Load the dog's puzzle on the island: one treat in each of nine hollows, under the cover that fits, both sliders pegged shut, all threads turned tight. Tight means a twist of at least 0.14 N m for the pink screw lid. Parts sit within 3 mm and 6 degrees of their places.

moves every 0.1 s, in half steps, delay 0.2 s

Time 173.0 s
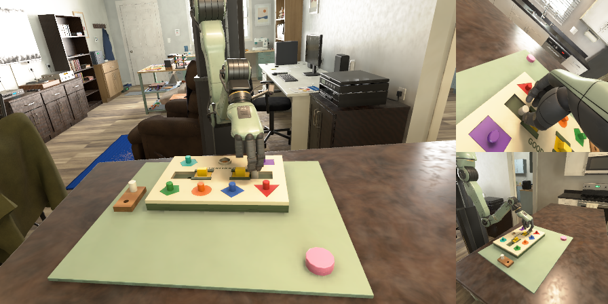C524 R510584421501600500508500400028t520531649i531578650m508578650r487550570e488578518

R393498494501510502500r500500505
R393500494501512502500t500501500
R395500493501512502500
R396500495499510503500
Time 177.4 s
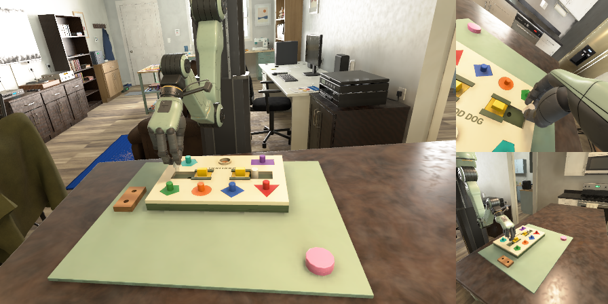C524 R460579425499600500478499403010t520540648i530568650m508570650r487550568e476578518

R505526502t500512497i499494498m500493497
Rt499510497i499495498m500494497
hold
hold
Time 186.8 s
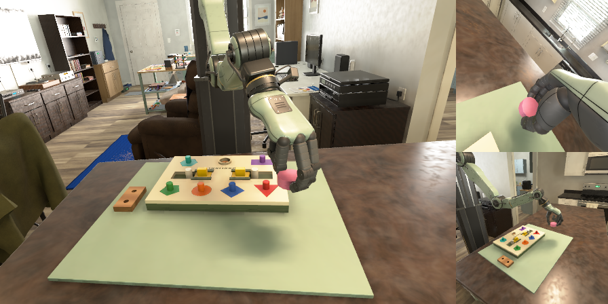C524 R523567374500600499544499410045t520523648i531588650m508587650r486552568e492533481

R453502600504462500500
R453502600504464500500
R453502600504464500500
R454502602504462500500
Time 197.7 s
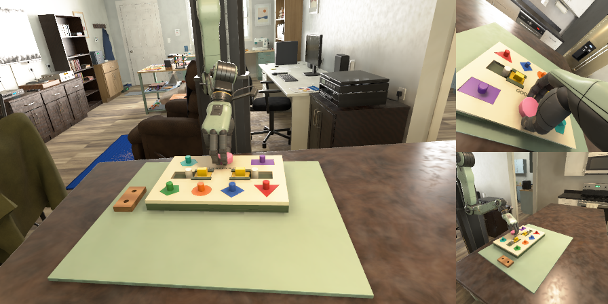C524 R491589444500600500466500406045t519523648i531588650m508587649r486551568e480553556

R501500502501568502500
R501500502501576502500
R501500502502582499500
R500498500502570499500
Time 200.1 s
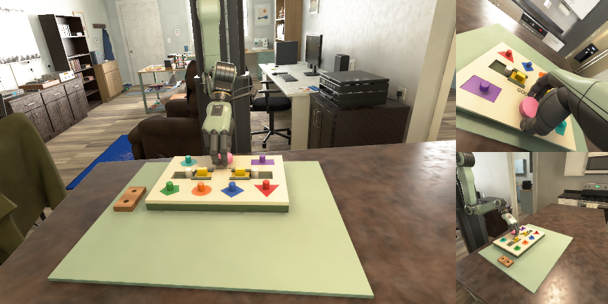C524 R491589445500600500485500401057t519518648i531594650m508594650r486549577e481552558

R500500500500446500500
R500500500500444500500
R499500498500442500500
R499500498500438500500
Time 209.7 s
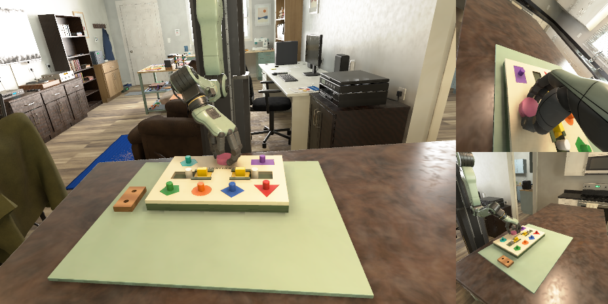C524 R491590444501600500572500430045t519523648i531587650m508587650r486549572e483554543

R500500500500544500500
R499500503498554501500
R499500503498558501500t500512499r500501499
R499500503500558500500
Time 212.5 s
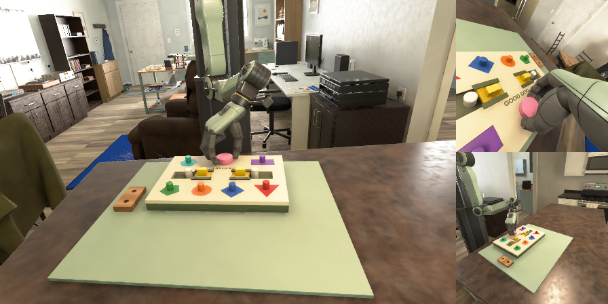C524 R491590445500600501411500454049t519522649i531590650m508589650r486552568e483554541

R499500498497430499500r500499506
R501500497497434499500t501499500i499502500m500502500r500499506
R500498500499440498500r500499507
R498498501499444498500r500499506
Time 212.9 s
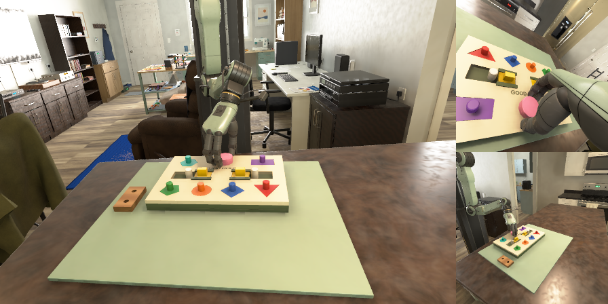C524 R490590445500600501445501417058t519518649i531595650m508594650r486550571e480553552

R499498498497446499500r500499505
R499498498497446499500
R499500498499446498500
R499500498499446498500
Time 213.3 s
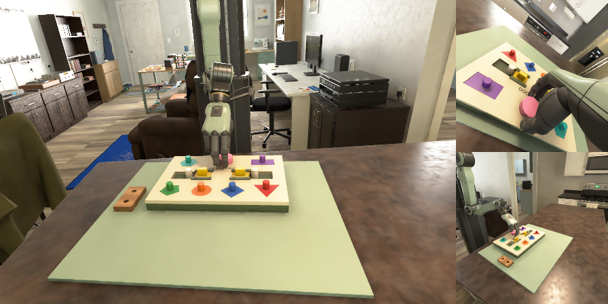C524 R491590445500600500491500400057t519518649i530595650m508594650r486549579e482552558

R500500500500446500500
R500500500500444500500
R499500498500440500500
R499500498500438500500
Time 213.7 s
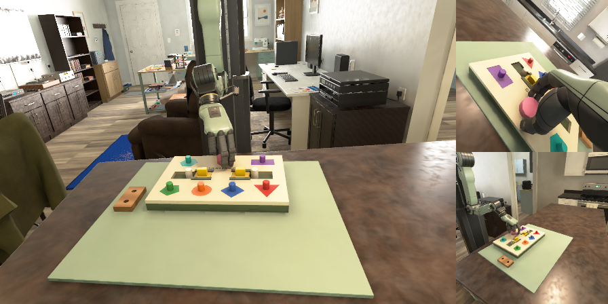C524 R491590444500600500533500405057t519518649i530595650m508594650r486549580e484553554

R499500498502432499500
R501500497502424499500
R501500497502418499500
R500500500503410501500
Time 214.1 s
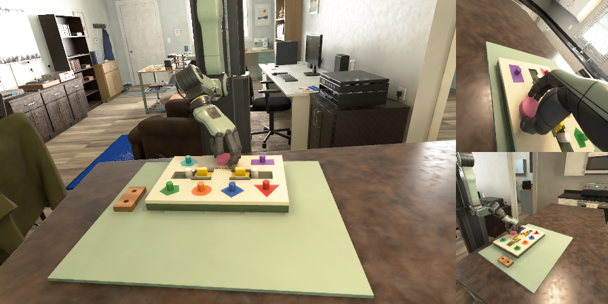C524 R491590444500600499574500433057t519518649i530595650m508594650r486549580e482554540

R500500500503412501500
R502498499502448499500
R500498500502484499500
hold
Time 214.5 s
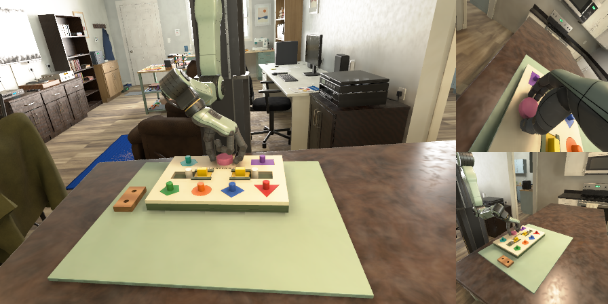C524 R491590444500600499599500489057t519518649i530595650m508594650r486549580e478552523

R501500502501500502500
hold
hold
hold
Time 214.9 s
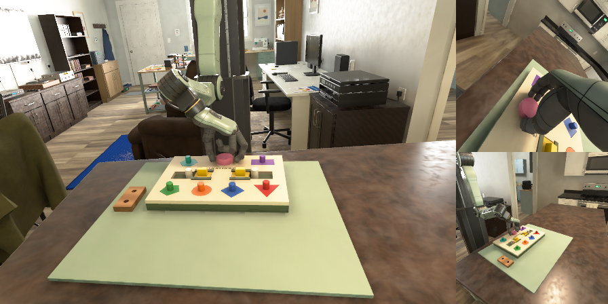C524 R491590444500600500600500492057t519518649i530595650m508594650r486549580e478552523

Ri500499500m500499500
Rt500504500i500496500m500496500
R498500501500502500500t500505500i500494500m500494500
Rt500505500i500494500m500494500
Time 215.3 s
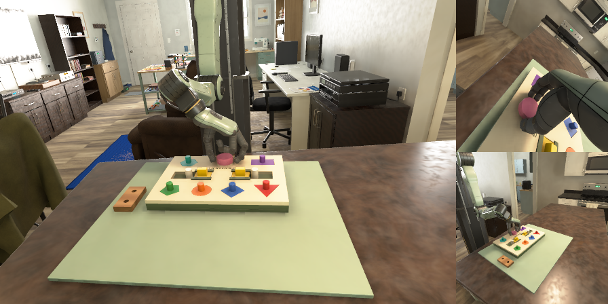C524 R491590444500600500600500492057t519518649i530594650m508594650r486549580e478552523

R500500500500504500500t500505500i500493500m500494500
R500500500500504500500t500500499i500498500m500494500
R500500500500504500500t501504499i500497499m500498499
R500500500500506500500t501509498i500495498m500497498r500500497
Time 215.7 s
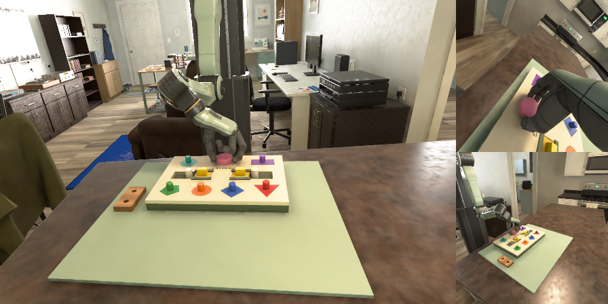C524 R491590444500600500599500490047t519522649i531588651m508588650r486549580e479552523

R500500500500516500500t502514498i500494499m500496498
R498500501500548500500r500500496
R498500501500580500500i499494499m500495499r500500497
R499500503498588501500r500500497
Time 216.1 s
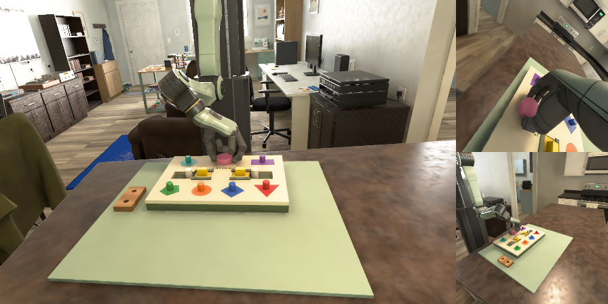C524 R491590444500600500599500483046t519522648i531587650m508587650r486549577e479552525

R501500502498582501500r500500497
R501500502498576501500i499493499r500501497
R501500502498568501500
R501500502498562501500r500501497
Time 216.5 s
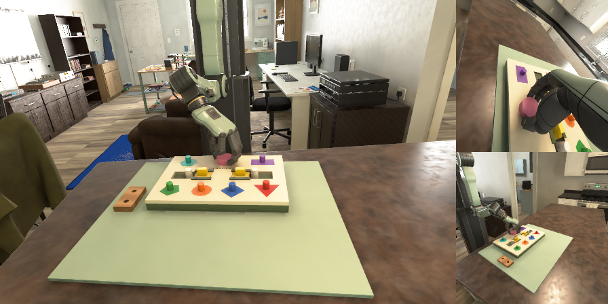C524 R491590444500600500566500425045t519523649i531588650m508587650r486549573e484554547

R501500502498558501500
R501500502500556500500r500501497
R501500502500556500500
R501500502499556503500
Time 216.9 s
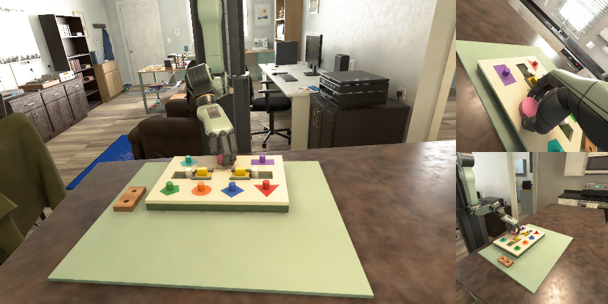C524 R490590444500600500530500404045t519523649i531588650m508587650r486550570e484553555

R501500502499554503500r500501499
R498500501500556500500
R498500501500556500500t505511499
R501500502501556502500
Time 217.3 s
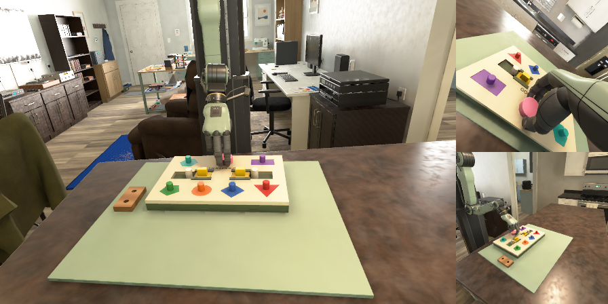C524 R491590444500600500488500401045t517523648i531587650m509588650r486551568e481552558

R501500502500560500500
R498500501500566500500t507511499m499493498
R501500502502570499500
R504500500502560499500t511511499
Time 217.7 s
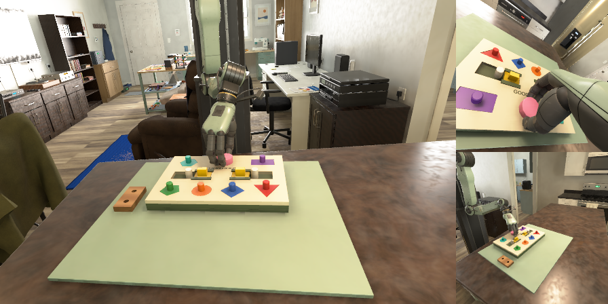C524 R491590444500600499447499415045t516524648i532587650m509588650r486552568e479553553

R503500498501534502500
hold
hold
R502502499502512499500
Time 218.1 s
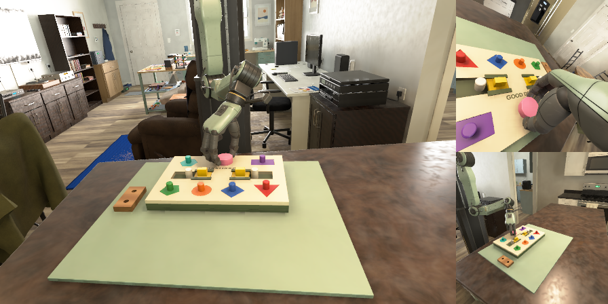C524 R490590445500600499418499442044t516524649i532588650m508587650r486552568e482554544

R502502499502524499500i497492498
R503500498500528500500
R502502499500528500500
R500502500502528499500
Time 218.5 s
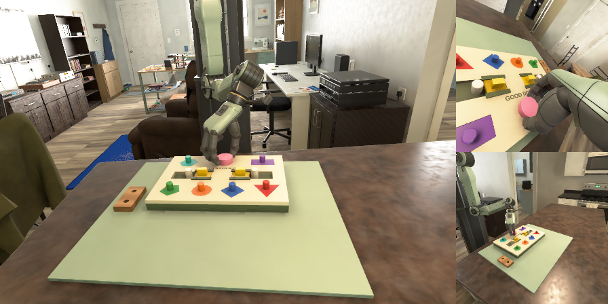C524 R490590445500600500414500449044t516524649i532587650m508587650r486552568e483554541

R501500502502526499500
R501500502500516500500
hold
R502500499
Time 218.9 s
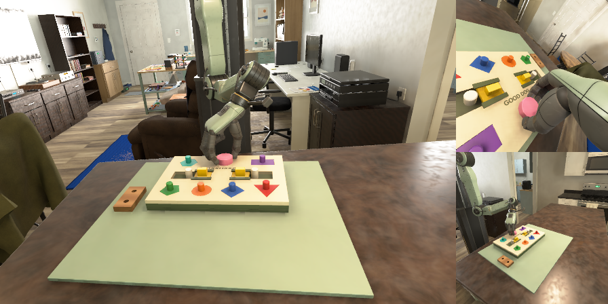C524 R491590445500600500405500468044t517524649i531588650m508587650r486552568e485553536

hold
Rt507509499i499494499m500496499
Rt502503500i500498500m500499500
Rt500499500i500501500m500501500
hold
Rt501499500i499501500m500501500
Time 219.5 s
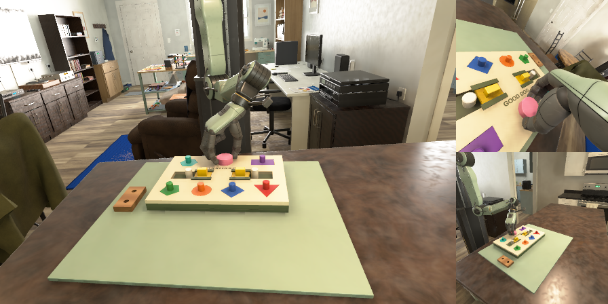C524 R491590445500600500405500468046t516523649i531588650m508588650r486552568e485553535

Rt501499500m500501500
R500500500500502500500t501497500i500503500m500503500
Rt501494500i500507500m500507500r500499503
Rt502496500m500506500r500499506
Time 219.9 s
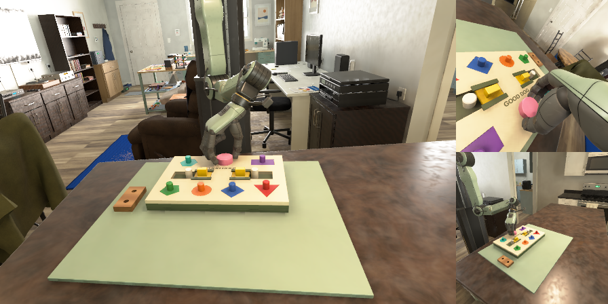C524 R491590445500600500405500469050t517521649i530590650m508590650r486552568e486553535

Ri500502500m500503500r500499506
Rr500499507
Rt501500500r500499506
Rr500498505
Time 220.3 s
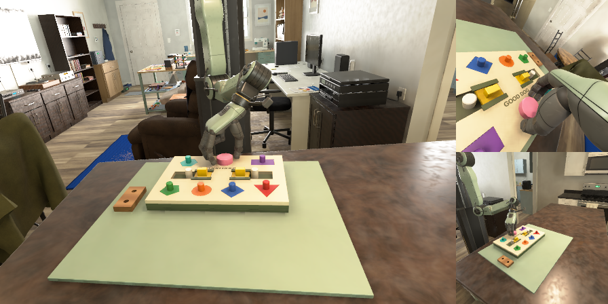C524 R491590445500600500405500470059t518517649i531595650m508595650r486550574e486553535

hold
hold
R500478500500486500500
R500456500500474500500
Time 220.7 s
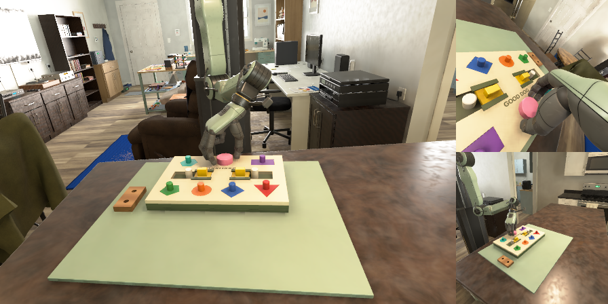C524 R491590445500600500405500470058t519517649i531595650m508595650r486548579e486553535

R499444503500468500500
R498440501500464500500
R500438500500462500500
R500440500500464500500
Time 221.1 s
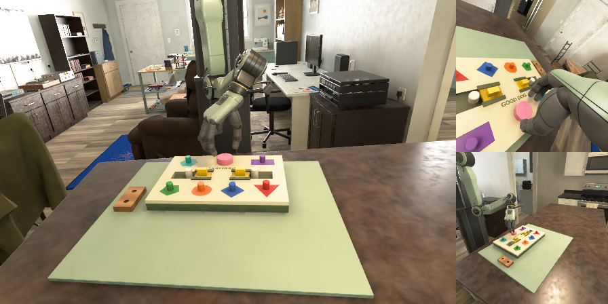C524 R491579445500600500415500448058t519517649i531595650m508595650r486548579e484554538

R500440500500464500500
R500440500500464500500
R500442500500466500500
R500450500500470500500
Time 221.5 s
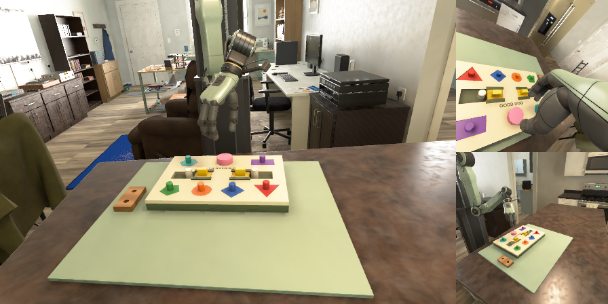C524 R491567445500600500430500428058t519517649i531595650m508595650r486548579e484554539

R500472500500484500500
hold
R499500498500500500500
hold
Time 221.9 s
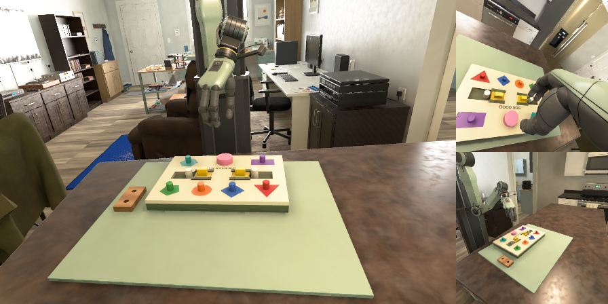C524 R491558445500600499444500417058t519517649i531595650m508595650r486548579e484554538

R500500500
hold
hold
hold
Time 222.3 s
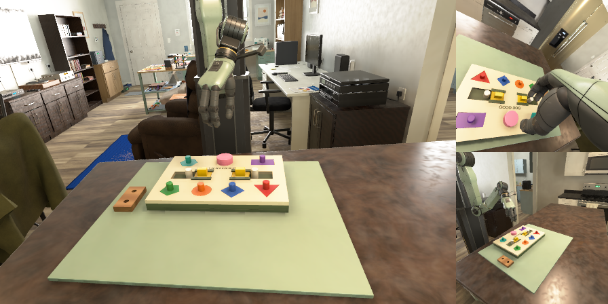C524 R491558445500600499444500417058t519517649i531595650m508595650r486548579e484554537

hold
hold
hold
hold
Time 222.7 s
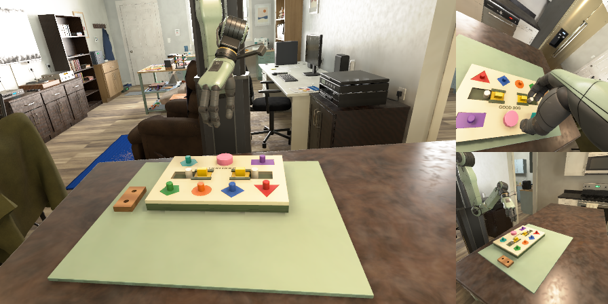C524 R491558445500600499444500417058t519517649i531595650m508595650r486548579e484554538

done
